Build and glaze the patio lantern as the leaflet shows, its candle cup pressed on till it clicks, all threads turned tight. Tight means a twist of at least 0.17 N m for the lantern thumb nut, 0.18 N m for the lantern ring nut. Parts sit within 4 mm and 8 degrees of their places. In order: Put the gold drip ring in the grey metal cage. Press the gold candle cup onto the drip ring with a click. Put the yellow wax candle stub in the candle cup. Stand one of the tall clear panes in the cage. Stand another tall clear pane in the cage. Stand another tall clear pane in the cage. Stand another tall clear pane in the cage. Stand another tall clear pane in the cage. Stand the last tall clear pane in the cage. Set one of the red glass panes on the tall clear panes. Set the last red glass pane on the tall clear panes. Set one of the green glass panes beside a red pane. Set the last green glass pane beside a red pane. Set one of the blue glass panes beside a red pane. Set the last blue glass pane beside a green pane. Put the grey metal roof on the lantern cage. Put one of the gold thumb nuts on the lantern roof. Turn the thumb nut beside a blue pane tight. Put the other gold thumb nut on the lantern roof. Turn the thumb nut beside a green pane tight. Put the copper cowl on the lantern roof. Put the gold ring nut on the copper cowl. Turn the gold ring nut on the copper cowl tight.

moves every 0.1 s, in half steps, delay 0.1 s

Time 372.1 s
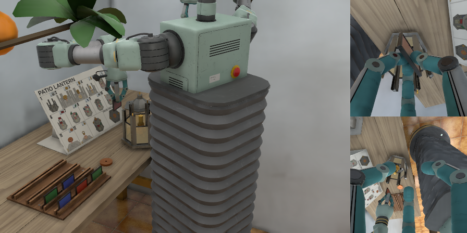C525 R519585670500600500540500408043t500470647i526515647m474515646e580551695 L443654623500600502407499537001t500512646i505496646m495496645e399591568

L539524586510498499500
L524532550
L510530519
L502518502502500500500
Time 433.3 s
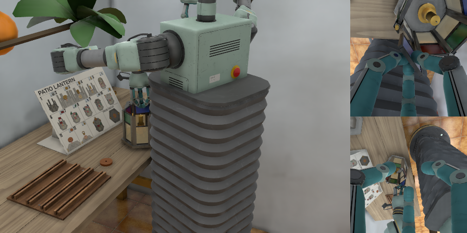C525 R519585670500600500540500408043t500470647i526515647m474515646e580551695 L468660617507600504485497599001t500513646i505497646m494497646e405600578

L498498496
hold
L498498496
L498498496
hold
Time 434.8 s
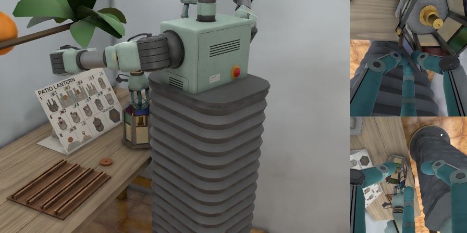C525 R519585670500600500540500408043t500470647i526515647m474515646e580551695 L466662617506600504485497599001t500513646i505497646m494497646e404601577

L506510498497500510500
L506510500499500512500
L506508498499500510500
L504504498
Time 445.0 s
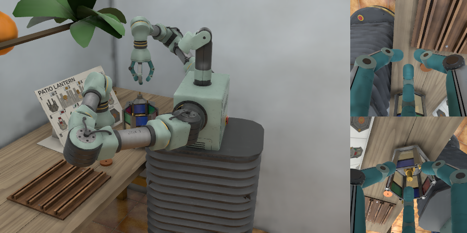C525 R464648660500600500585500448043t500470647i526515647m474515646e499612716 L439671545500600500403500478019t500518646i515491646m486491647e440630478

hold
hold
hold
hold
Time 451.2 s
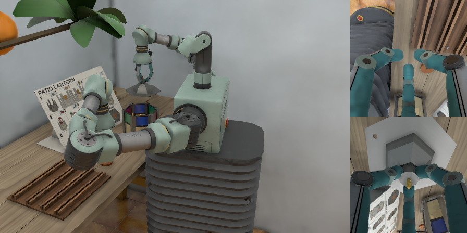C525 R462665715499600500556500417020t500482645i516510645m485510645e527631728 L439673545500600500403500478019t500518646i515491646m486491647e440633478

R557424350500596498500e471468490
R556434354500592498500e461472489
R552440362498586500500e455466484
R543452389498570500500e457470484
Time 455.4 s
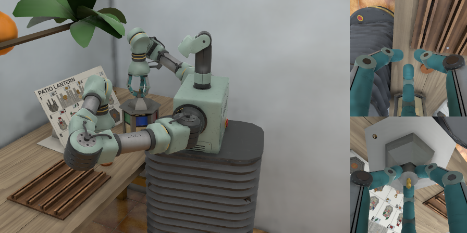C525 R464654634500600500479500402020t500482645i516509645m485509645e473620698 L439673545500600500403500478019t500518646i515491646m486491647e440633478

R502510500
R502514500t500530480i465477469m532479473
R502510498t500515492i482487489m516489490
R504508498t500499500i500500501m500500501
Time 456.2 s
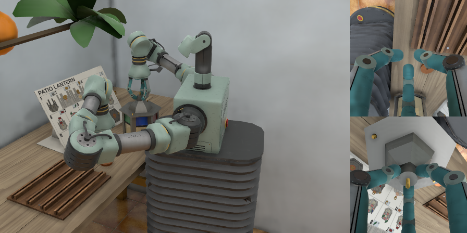C525 R465657634500600500479500402026t500478646i518511646m482510645e472622698 L439673545500600500403500478019t500518646i515491646m486491647e440633478

Rt500494501m494503501
Rt500496501i504502501
hold
R502484500
R502462500
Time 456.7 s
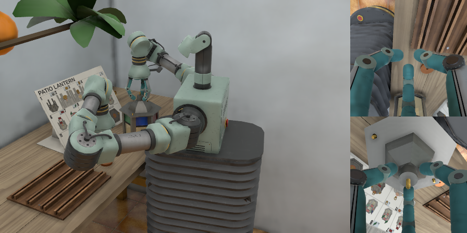C525 R465657634500600500479500402038t500473646i523513646m477513646e472623699 L439673545500600500403500478019t500518646i515491646m486491647e440633478

R502432504
R499410510
R488422543
R475454586
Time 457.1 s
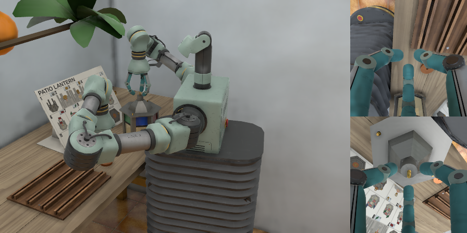C525 R464649634500600500479500402038t500473646i524514646m476514646e474617698 L439673545500600500403500477019t500518646i515491646m486491647e440633478

R461490627
R455512653498500500500
R452522663
R450524664
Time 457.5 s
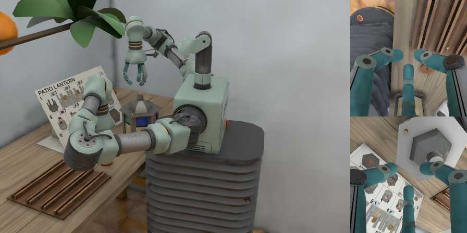C525 R459645650500600500479500402038t500473646i524514646m476514646e487613708 L439673545500600501403500478019t500518646i515491646m486491647e440633478

R450526662
R451526660
R451526660
R449530660
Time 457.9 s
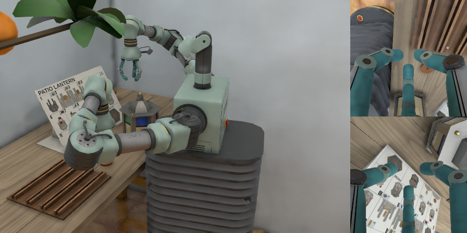C525 R451649675500600499479499402038t500473646i524514646m476514646e501616717 L439673545500600500403500477019t500518646i515491646m486491647e440633478

R443538656
R440552650
R433568637
R428584624
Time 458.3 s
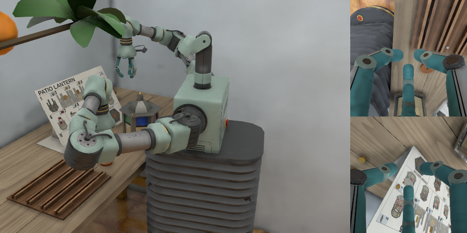C525 R444653696500600498479499402038t500473646i524514646m476514646e506619720 L439673545500600500403500477019t500518646i515491646m486491647e440633478

R423600610
R420612596
R417622583
R416626575
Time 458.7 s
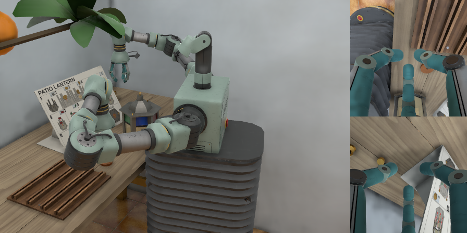C525 R432669718501600499479499402038t500473646i524514646m476514646e500625720 L439673545500600500403500477019t500518646i515491646m486491647e440633478

R418624569
R425616562
R442600547
R461580529
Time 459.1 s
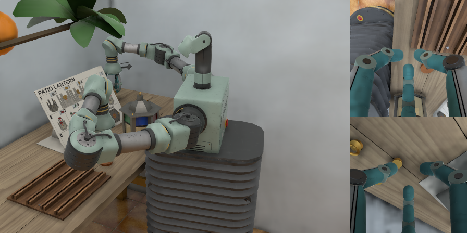C525 R421685729501600499479499402038t500473646i524514646m476514646e488634715 L439673545500600500403500478019t500518646i515491646m486491647e440633478

R479554510
R492528501
R498510498
hold
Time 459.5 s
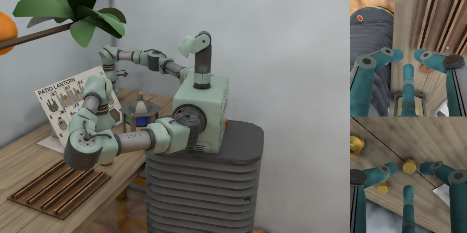C525 R414698734500600499479499402038t500473646i524514646m476514646e481640711 L439673545500600500403500478019t500518646i515491646m486491647e440633478

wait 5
R502496496
hold
hold
R502496496
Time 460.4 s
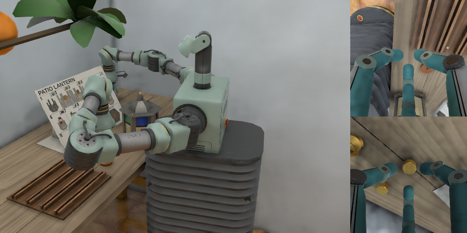C525 R414699734500600500479500402038t500473646i524514646m476514646e481641711 L439673545500600500403500477019t500518646i515491646m486491647e440633478

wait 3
R504512496
R504526496t500504500i497498500m503498500
R504538496t500510500i491495500m509495500
R502540498t500503499i495497498m505498499
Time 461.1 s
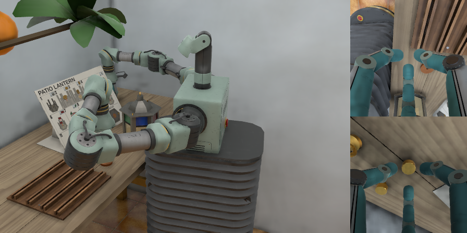C525 R414700734500600500479500402037t500473646i523513647m477513646e481641711 L439673545500600500403500478019t500518646i515491646m486491647e440633478

R502528498t500502500i498499500m501499500
Rt500502500i498499500m502499500
Rt500507499i493496498m507496498
Rt500502500i498499500m502499500
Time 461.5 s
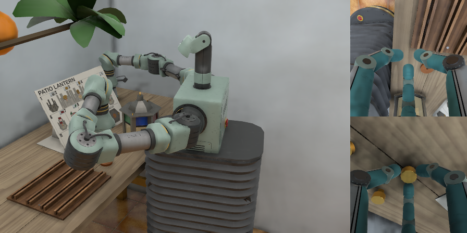C525 R414706734500600500479500402027t500479646i518510646m481511646e481644711 L439673545500600500403500478019t500518646i515491646m486491647e440633478

Rt500501499i498499499m501499499
Rt500505498i493496497m506496497
Rt500511495i486492493m513493493
Rt500512494i485491491m515492492
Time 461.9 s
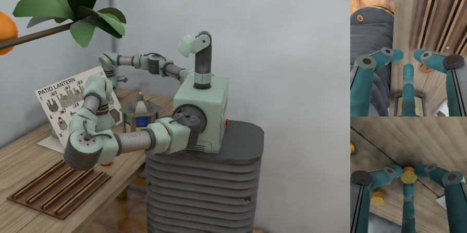C525 R414706734500600500479500402021t500481646i516509646m484509645e481645711 L439673545500600500403500478019t500518646i515491646m486491647e440633478

hold
Rt500511495
R504494496i486492492
R506480495502492500500
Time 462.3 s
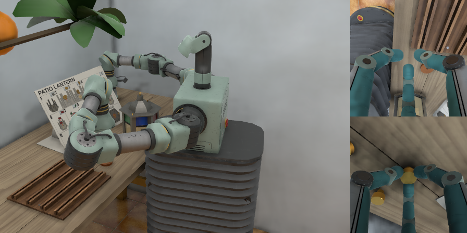C525 R414706734500600500479500402018t500483645i515509645m485509645e481645711 L439673545500600500403500478019t500518646i515491646m486491647e440633478

R513462489502480500500
R528440474500446500500
R547426460500414500500
R563416447500384500500
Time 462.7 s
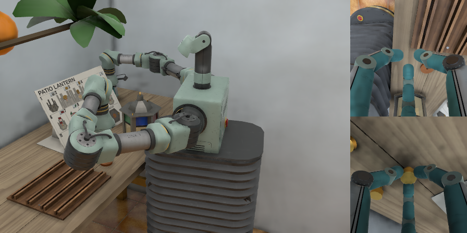C525 R415702733500600500488500401018t500482645i515509645m485509645e484642713 L439673545500600500403500478019t500518646i515491646m486491647e440633478

R571412440500370500500
R573410438500362500500
R574410436498360498500t500512494i485490491m516491491
R574408436498358498500
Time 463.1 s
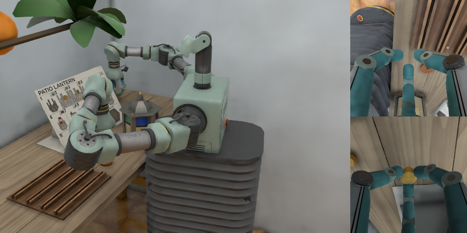C525 R423691726499600501542501409018t500483645i515509645m485509645e496634719 L439673545500600500403500478019t500518646i515491646m486491647e440633478

R574408436500358498500
R576408436500358500500
R574410436500358500500
R574414434500358498500
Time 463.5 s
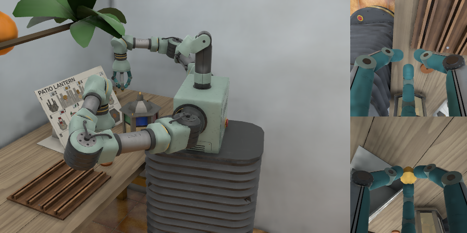C525 R436675715500600500596500471018t500482645i515508645m485509645e506625722 L439673545500600500403500478019t500518646i515491646m486491647e440633478

R570420430500358498500
R568428425500358498500
R565438419498358498500
R563448413498358500500
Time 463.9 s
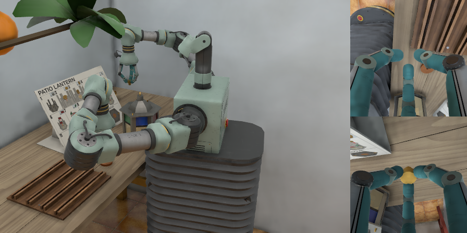C525 R445664706500600501593500536018t500482645i515508645m485509645e513618722 L439673545500600500403500478019t500518646i515491646m486491647e440633478

R562458405498358500500
R559468398500358500500
R555478392500358500500
R551486388500358500500
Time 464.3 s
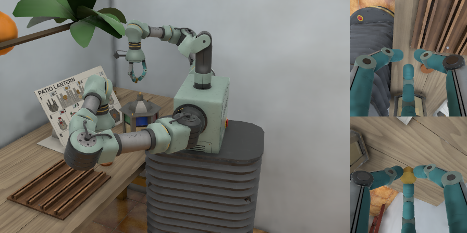C525 R456656690500600500534500594018t500482645i515508645m485509645e517614722 L439673545500600500403500478019t500518646i515491646m486491647e440633478

R550494384500358498500
R550498382500358498500
R550502380500360498500
R548502382498364500500
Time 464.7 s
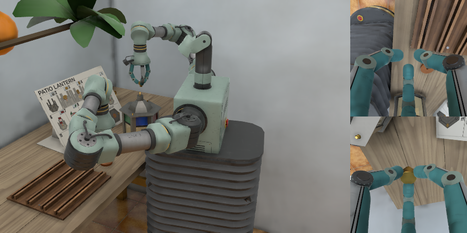C525 R462655675500600501469499595018t500482645i515508645m485509645e514610719 L439673545500600500403500478019t500518646i515491646m486491647e440633478

R545504389498372500500e449470466
R535508413498398500500
R525514438498428500500
R515512465498460500500
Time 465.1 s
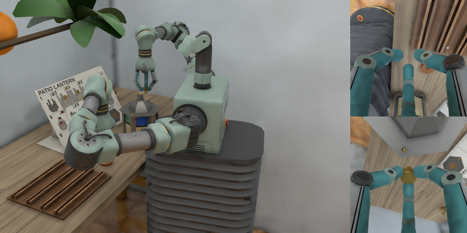C525 R470656655500600501410499544018t500482645i515508645m485509645e507605714 L439673545500600500403500478019t500518646i515491646m486491647e440633478

hold
hold
hold
hold
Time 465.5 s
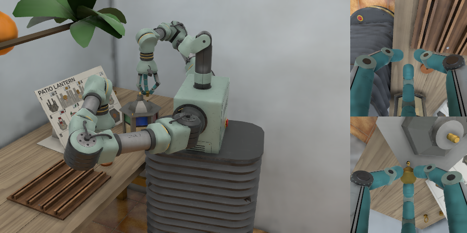C525 R471658651500600500404500528018t500482645i515508645m485509645e504605713 L439673545500600500403500478019t500518646i515491646m486491647e440633478

hold
R502498500
R502498502
hold
hold
R502498500
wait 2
R502508498
R502516498
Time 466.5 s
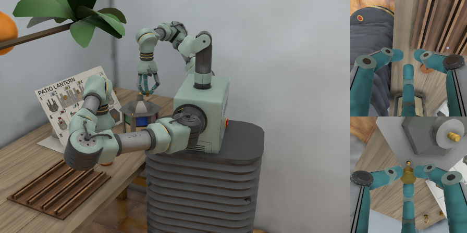C525 R471658651500600500404500528018t500482645i515508645m485509645e504605713 L439673545500600500403500477019t500518646i515491646m486491647e440633478

R502522498
R502522500
R502520500
R502516500
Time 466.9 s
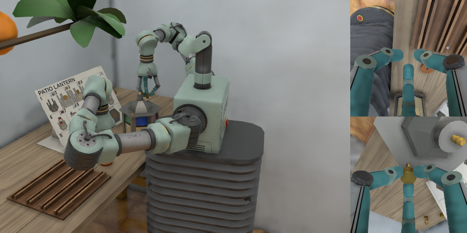C525 R471661651500600500404500528018t500482645i515508645m485509645e503606714 L439673545500600500403500478019t500518646i515491646m486491647e440633478

R502514500
R502514500
hold
R502506498
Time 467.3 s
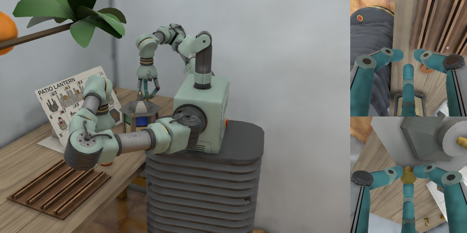C525 R471663651500600500404500528018t500482645i515508645m485509645e503608714 L439673545500600500403500478019t500518646i515491646m486491647e440633478

Rt500510495i487493493m512492493
Rt500511495i486492492m514491492
Rt500512494i485491491m515491491
hold
R502498498498506500500
R502498498500546500500
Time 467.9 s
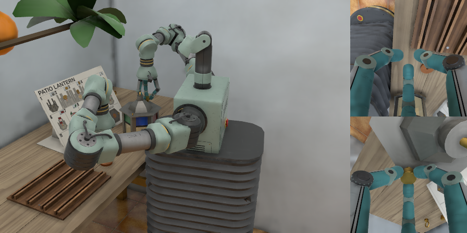C525 R471664651500600500404500528018t500483645i515509645m485509645e502608714 L439673545500600500403500478019t500518646i515491646m486491647e440633478

R502498498500590500500
R502498498500630500500e498498498
R502498498500648500500
R502498498500654500500
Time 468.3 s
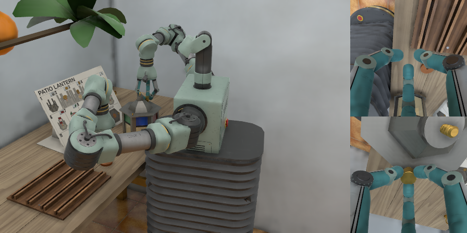C525 R471664651500600500414500551018t500483645i515509645m485509645e502609714 L439673545500600500403500478019t500518646i515491646m486491647e440633478

R502498498500656500500
R502498498500656500500
R502498498500656500500
R502498498500656500500e496502500
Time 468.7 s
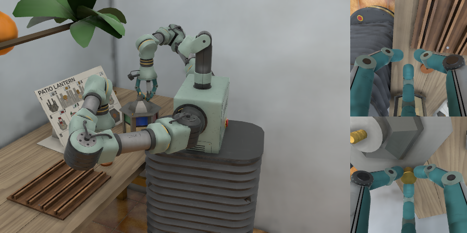C525 R471664652500600500488500599018t500483645i515509645m485509645e502609714 L439673545500600500403500478019t500518646i515491646m486491647e440633478

R502498498500656500500
R502498498500656500500
R502498498500658500500
R502498498500658500500e496504500
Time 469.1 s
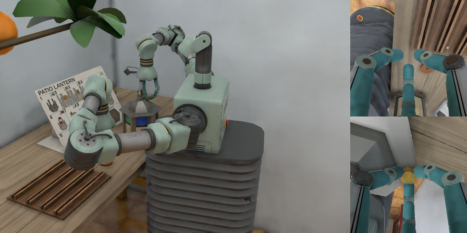C525 R471664652500600500565500576018t500483645i515508645m485509645e502609714 L439673545500600500403500478019t500518646i515491646m486491647e440633478

R502498498500658500500
R502498498500656500500
R502498498500656500500
R502498498500656500500e496504500
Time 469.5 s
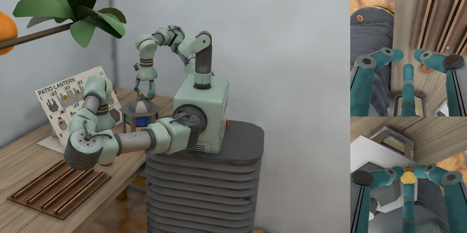C525 R471664652500600500600500503018t500483645i515508645m485509645e501610715 L439673545500600500403500478019t500518646i515491646m486491647e440633478

R502498498500656500500
R502498498500656500500
R502498498500656500500t500512495i484492491m514490492
R502498498500656500500
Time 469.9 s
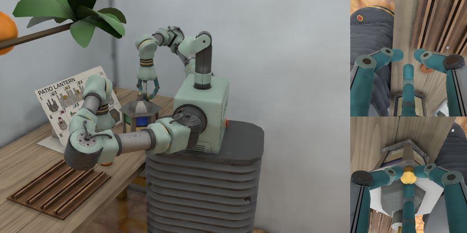C525 R471665651500600500570500428018t500482645i515508645m485509645e501611715 L439673545500600500403500478019t500518646i515491646m486491647e440633478

R502498498500656500500e496504500
R502498498500656500500
R502498498500650500500t500509496i488494494m511492494
R502496498500610500500t500503498i496498498m504497498
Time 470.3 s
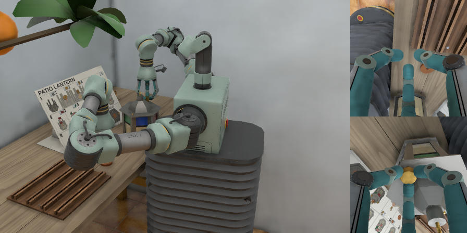C525 R471665651500600500505500400018t500482645i515508645m485508645e500612715 L439673545500600500403500478019t500518646i515491646m486491647e440633478

R502492498500558500500t500499500i501500500m500501500
R502490498500482500500t500498500i502501500m498501500
R502486500500418500500
R502488500500372500500e504488496
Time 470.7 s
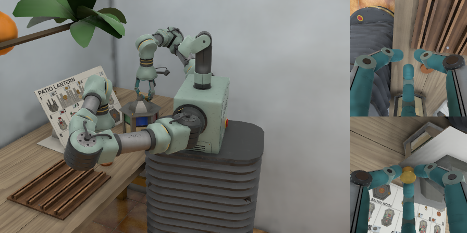C525 R471664651500600500451500413021t500480646i517508645m484509645e500612715 L439673545500600500403500478019t500518646i515491646m486491647e440633478

R502492500500352500500e506488498
R502496500500346500500i501501500
R502498498500344500500t500499501i502502501m499501501
R502498498500344500500t500498501m498502501
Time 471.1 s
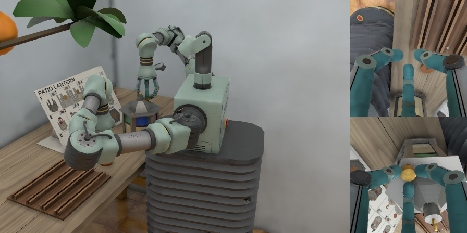C525 R471663651500600500521500402023t500480646i517509645m483509645e501610714 L439673545500600500403500478019t500518646i515491646m486491647e440633478

R502498498500344500500
R502498500500344502500i501501501m498501501
R502498500500344502500t500499500e504496500
R502498500500344500500
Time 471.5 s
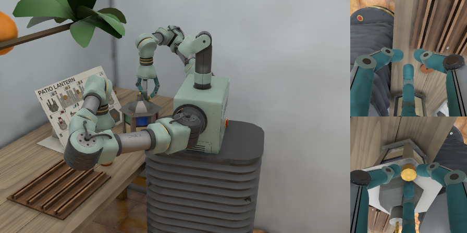C525 R471663651500600500586500449027t500478647i519511646m481511646e501610714 L439673545500600500403500478019t500518646i515491646m486491647e440633478

R504498500500344500500
R504498500500344500500
R502498500500344500500
R502498500500344500500e502494498
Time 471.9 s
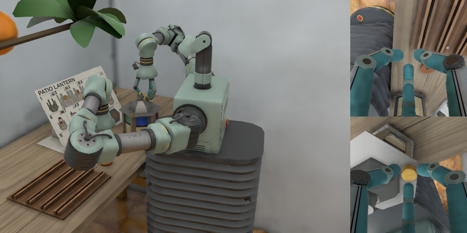C525 R471663651500600500596500529029t500477646i520511647m480511647e501609714 L439673545500600500403500478019t500518646i515491646m486491647e440633478

R502498500500344500500
R502496498500344500500
R502498498500344500500
R502498500500344500500
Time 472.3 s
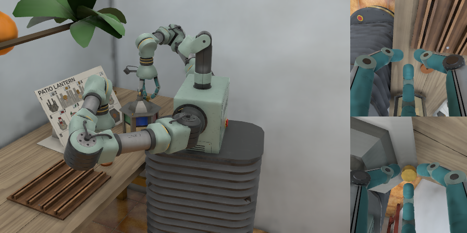C525 R471663651500600500543500590029t500477646i520511647m480511647e502608714 L439673545500600500403500478019t500518646i515491646m486491647e440633478

R502498500500344500500e502496498
R502498500500344500500
R502498500500344500500t500504500i496498500m504498500
R502502500500344500500t500505500i495497500
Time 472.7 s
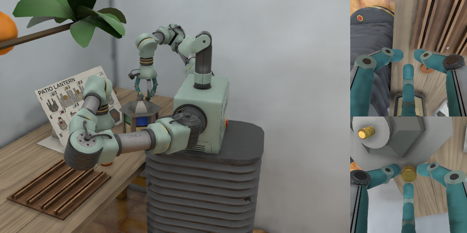C525 R471663651500600500462500593029t500477646i520511647m480511647e502608714 L439673545500600500403500477019t500518646i515491646m486491647e440633478

R502506500500350500500t500505500m504498500
R502506500500390500500t500502499i496498498m504498498
R502504498500434500500t500506497i491495495m510495495
Rt500511495i486491492m515492492
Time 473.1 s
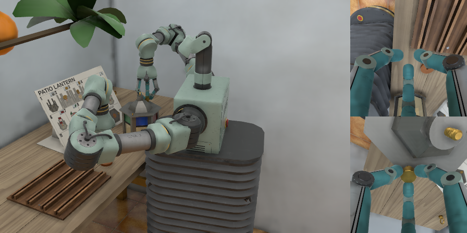C525 R471664651500600500408500539021t500481647i516509647m483509647e502608714 L439673545500600500403500478019t500518646i515491646m486491647e440633478

Rt500509496i489493494m513494494
Rm513494494
hold
R502498500500508500500t500511495i487491493m516492492
